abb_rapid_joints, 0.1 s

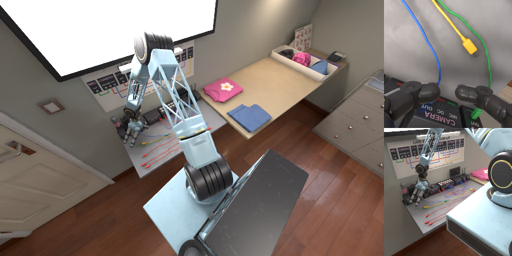R joints 22 55 24 107 -42 21 -75, 710 -9 76, 9 9 -99, -29 96 6, 19, tips 0 -23 158, 30 125 157, 0 20 160, -30 125 156. Torso joints 632. Base. Camera -9 150 993, 41 -42 -81, -72 -69 0
MoveAbsJ [21.6,55.2,23.8,106.8,-41.6,20.9,-75.5], vmax, fine, tool0;
g_MoveTo 18.9;
Set_thumb [0.0,-22.5,158.1];
Set_index [30.3,124.6,156.8];
Set_middle [0.0,19.7,160.4];
Set_ring [-30.3,124.9,156.5];
Set_torso [631.8];
Set_base [0.0,0.0,0.0];

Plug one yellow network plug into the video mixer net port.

MoveAbsJ [26.8,57.0,30.6,106.3,-45.9,27.6,-91.1], vmax, fine, tool0;
g_MoveTo 19.2;
Set_thumb [0.0,-22.7,158.0];
Set_index [30.3,124.8,156.6];
Set_middle [0.0,19.9,160.3];
Set_ring [-30.3,124.9,156.6];
Set_base [0.1,0.0,0.0];
